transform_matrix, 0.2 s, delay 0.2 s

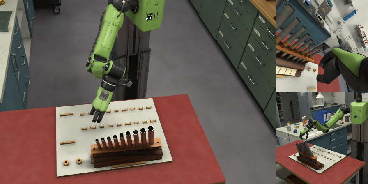R 540 -466 1156, -20 -23 -95, 78 -63 -1, 28, tips 15 25 125, 24 68 126, 7 69 126, -10 40 66. Base. Camera 1409 -763 2167, -64 36 -68, 43 90 6
matrix: 0.597 0.778 -0.196 0.540 0.742 -0.629 -0.232 -0.466 -0.304 -0.007 -0.953 1.156; gripper: 0.028; thumb: 0.015 0.025 0.125; index: 0.024 0.068 0.126; middle: 0.007 0.069 0.126; ring: -0.010 0.040 0.066
base: 0.000 0.000 0.000

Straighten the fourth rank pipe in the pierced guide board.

matrix: 0.537 0.840 -0.070 0.619 0.828 -0.542 -0.144 -0.420 -0.159 0.019 -0.987 1.199; index: 0.024 0.068 0.125; middle: 0.007 0.068 0.125
